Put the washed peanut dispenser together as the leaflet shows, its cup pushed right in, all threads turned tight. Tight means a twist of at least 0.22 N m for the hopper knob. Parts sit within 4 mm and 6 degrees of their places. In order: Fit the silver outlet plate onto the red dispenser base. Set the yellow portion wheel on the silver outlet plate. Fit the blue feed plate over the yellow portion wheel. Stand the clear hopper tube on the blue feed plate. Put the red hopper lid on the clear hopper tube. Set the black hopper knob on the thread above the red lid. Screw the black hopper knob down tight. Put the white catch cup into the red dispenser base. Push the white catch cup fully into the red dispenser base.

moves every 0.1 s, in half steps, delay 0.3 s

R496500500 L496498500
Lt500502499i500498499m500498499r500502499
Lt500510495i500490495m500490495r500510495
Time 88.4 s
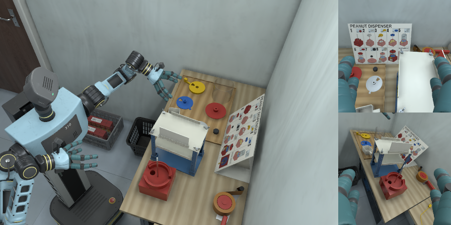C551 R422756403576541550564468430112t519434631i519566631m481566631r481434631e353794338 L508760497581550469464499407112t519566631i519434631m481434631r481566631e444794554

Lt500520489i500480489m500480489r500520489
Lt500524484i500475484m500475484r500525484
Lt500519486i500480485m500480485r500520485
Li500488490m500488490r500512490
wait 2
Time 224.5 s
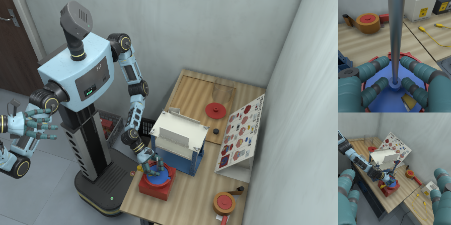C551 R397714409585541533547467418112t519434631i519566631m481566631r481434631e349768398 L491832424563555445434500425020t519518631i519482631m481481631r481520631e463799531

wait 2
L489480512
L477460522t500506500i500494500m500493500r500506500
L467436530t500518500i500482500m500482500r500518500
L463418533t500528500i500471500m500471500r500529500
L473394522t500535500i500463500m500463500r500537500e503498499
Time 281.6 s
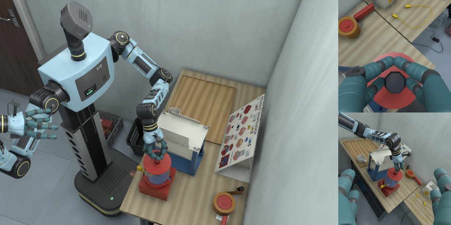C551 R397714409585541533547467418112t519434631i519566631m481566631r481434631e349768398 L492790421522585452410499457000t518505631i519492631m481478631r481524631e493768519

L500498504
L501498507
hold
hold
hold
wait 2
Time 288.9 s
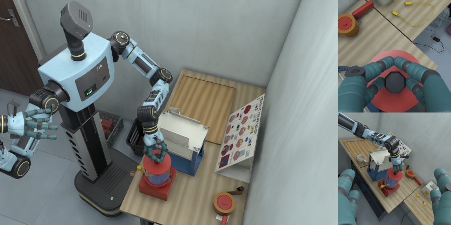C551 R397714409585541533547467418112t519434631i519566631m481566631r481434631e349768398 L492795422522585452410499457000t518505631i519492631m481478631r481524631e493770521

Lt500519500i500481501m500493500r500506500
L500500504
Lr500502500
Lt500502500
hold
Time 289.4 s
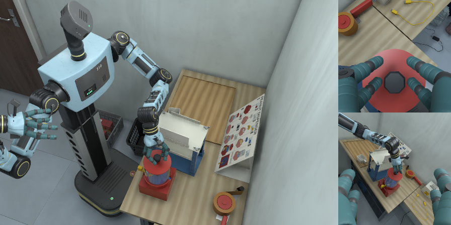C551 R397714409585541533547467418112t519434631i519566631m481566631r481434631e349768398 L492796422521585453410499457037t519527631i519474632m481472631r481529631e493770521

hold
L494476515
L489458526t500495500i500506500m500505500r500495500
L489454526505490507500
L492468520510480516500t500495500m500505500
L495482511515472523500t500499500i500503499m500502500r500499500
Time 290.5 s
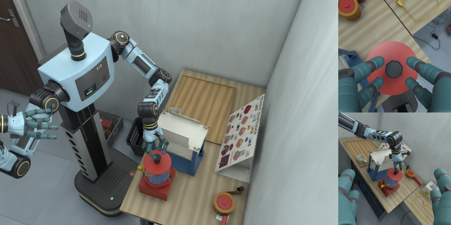C551 R397714409585541533547467418112t519434631i519566631m481566631r481434631e349768398 L490790425517591463418492443028t519523631i519479630m481477631r481523631e492768518

L500502500521460520500e479472458
L500502500521460520500
L500504500520460517500
L501504498521460515500
L500504500522460514500
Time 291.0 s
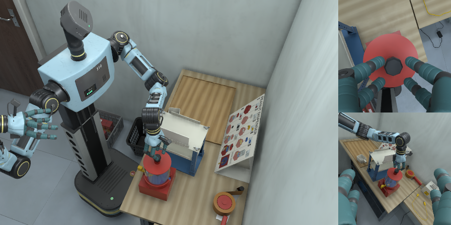C551 R397714409585541533547467418112t519434631i519566631m481566631r481434631e349768398 L490791425509598480439490422029t519523631i519478631m481477631r481523631e488764509

L500504500523462512500
L499502502516472508500
L498500504
hold
hold
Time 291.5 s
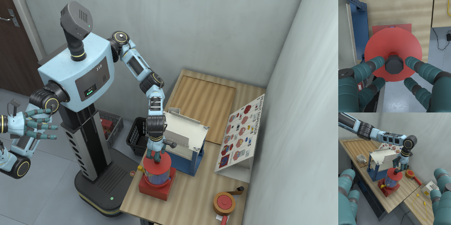C551 R397714409585541533547467418112t519434631i519566631m481566631r481434631e349768398 L490792424501600498464498407029t519523631i519478631m481477631r481523631e483758501

hold
hold
L498508504
L499518502
L498526504
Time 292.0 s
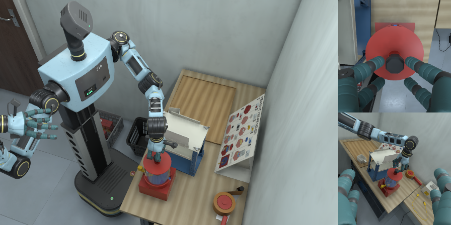C551 R397714409585541533547467418112t519434631i519566631m481566631r481434631e349768398 L490792425500600500468500405029t519523631i519478631m481477631r481523631e481756499

L500526504
L500524504
L500520504
L500514504
hold
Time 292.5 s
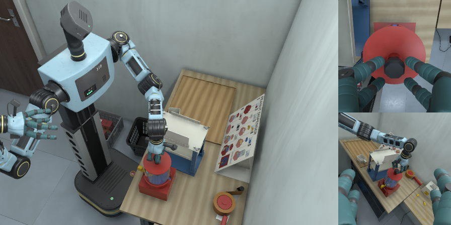C551 R397714409585541533547467418112t519434631i519566631m481566631r481434631e349768398 L490796424500600500468500405029t519523631i519478631m481477631r481523631e481757499

hold
Lt500496500i500504500m500504500r500496500
hold
Lt500496500
Lt500496500i500504500m500504500r500496500
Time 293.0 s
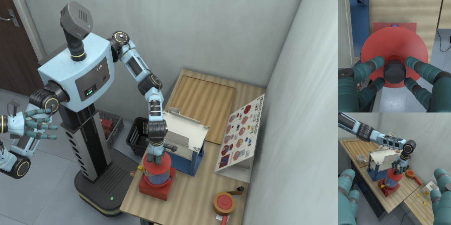C551 R397714409585541533547467418112t519434631i519566631m481566631r481434631e349768398 L490799424500600500468500405029t519523631i519478631m481477631r481523631e481759499

Lt500496500i500504500m500504500
Lt500496500m500504500r500496500
L498498504t500496500i500504500m500504500r500496500
Lt500501500i500504500m500504500
Lt500501500i500501500m500504500r500496500
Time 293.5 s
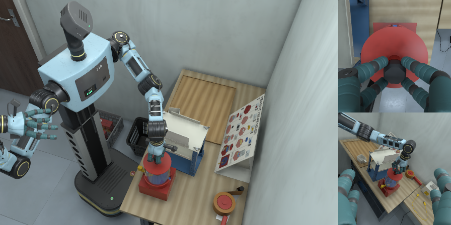C551 R397714409585541533547467418112t519434631i519566631m481566631r481434631e349768398 L490799424500600500468500405017t519516631i519483631m481483631r481517631e481759499

Lt500499500m500499500r500501500
Lt500493498i500508497m500508497r500492497
Lt500489496i500515494m500514494r500486494
Li500516493m500516493r500484493
Lr500486495
L498500504500508500500r500487495
L498500504500546500500t500491497i500514494
L498500504500588500500m500513494
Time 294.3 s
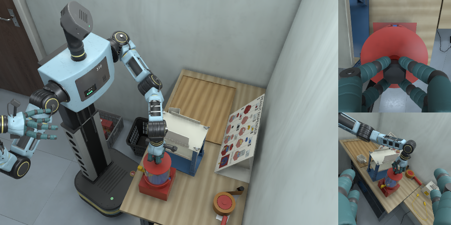C551 R397714409585541533547467418112t519434631i519566631m481566631r481434631e349768398 L490799424500600500468500405010t519513630i519487630m481487630r481513630e481759499

L498498504500620500500e511482501
L498498504500634500500i500515494m500514494r500486494
L500498504500640500500t499490496i500518492m500516493r500484493
L500498504500640500500t499489495i500520490m500519491r500482491
L498498504500642500500t499488495i500521490r500481491
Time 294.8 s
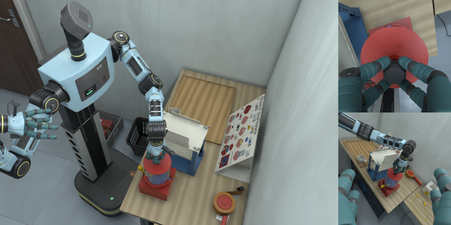C551 R397714409585541533547467418112t519434631i519566631m481566631r481434631e349768398 L490799424500600500434500425010t519513630i519487630m481488630r481513630e481758500

L498498504500642500500
L498498504500642500500
L498498504500642500500e507482499
L498498504500642500500
L498498504502642501500
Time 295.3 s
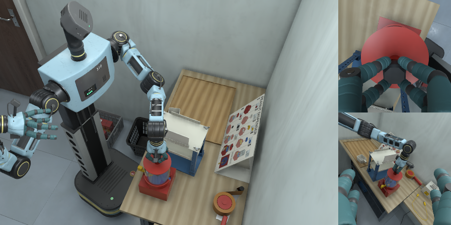C551 R397714409585541533547467418112t519434631i519566631m481566631r481434631e349768398 L490799424500600500401500515009t519512630i519487630m481488630r481512630e484755500

L498498504502642501500
L498498504500642500500
L498498504500642500500
L498498504500642500500
L498498504500640500500
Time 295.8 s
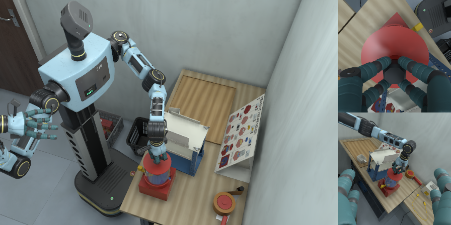C551 R397714409585541533547467418112t519434631i519566631m481566631r481434631e349768398 L490799424500600500460500591009t519512630i519487630m481488630r481512630e485753501

L498498504500640500500e504482497
L498498504500642500500
L498498504500642500500
L498498504500642500500
L498498504500642500500
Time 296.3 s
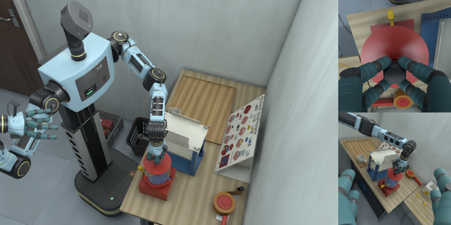C551 R397714409585541533547467418112t519434631i519566631m481566631r481434631e349768398 L490799424500600500556500583009t519512630i519487630m481488630r481512630e486751501

L498498504500642500500
L500498504500642500500
L500496504500642500500
L500496504498642499500e504484500
L498496504498642499500
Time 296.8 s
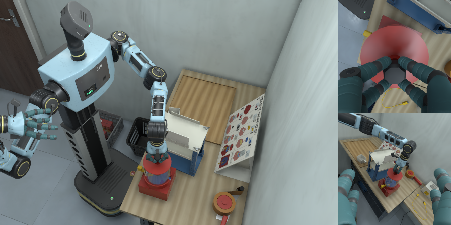C551 R397714409585541533547467418112t519434631i519566631m481566631r481434631e349768398 L490799424500600500600500497009t519512630i519487630m481488630r481512630e487749501

L500496504498634499500
L500496504500596500500
L500496504500554500500
Lt500490496i500517492m500515493r500484493
Lt500492497i501514494m501512495r501488495
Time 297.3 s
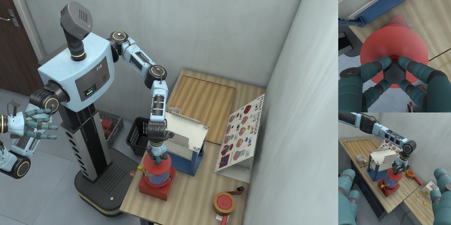C551 R397714409585541533547467418112t519434631i519566631m481566631r481434631e349768398 L490799424500600500552500414009t519512630i519487630m481488630r481512630e487747501

hold
hold
L500498504500502500500t500496498i500508497m500506497r500493497
L500498504500504500500t500499500i500501500m500501500r500499500
L500498504500502500500t500502500i500498500m500498500r500502500
L500498504500498500500t500504500i500496500m500496500r500504500
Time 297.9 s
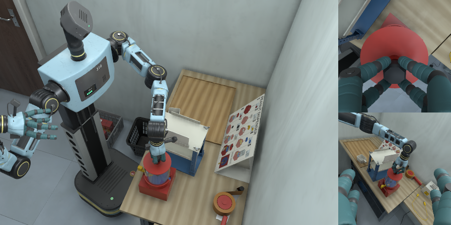C551 R397714409585541533547467418112t519434631i519566631m481566631r481434631e349768398 L490799424500600500530500405009t519512630i519487630m481488630r481513630e487746501

L500500504500492500500t500509500i500492500m500491500r500509500
L500500504500480500500t499510500i500490500m500490500r500510500
L498500504500442500500t499507500i500493500r500507500
L498500504498402499500i500497500m500496500
L498498504498374499500m500499500
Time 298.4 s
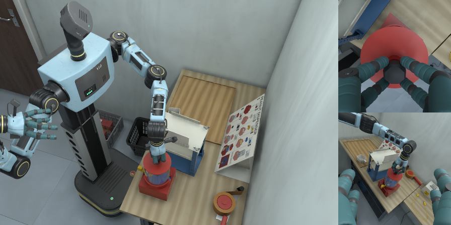C551 R397714409585541533547467418112t519434631i519566631m481566631r481434631e349768398 L490799424500600500530500405018t519517630i519483631m481483630r481517630e487746501

L498498504500360500500
L498498504500356500500
L500500504500354500500e496500495
L498500504500354500500
L500498504500354500500
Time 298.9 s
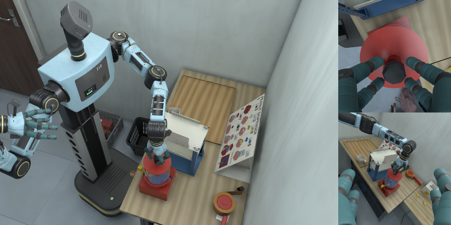C551 R397714409585541533547467418112t519434631i519566631m481566631r481434631e349768398 L490799424500600500582500442032t518524630i519476631m481476631r481524631e487748501

L498498504500354500500
L500498504500354500500
L498500504500354500500
L500500504500354500500
L500498504498354499500
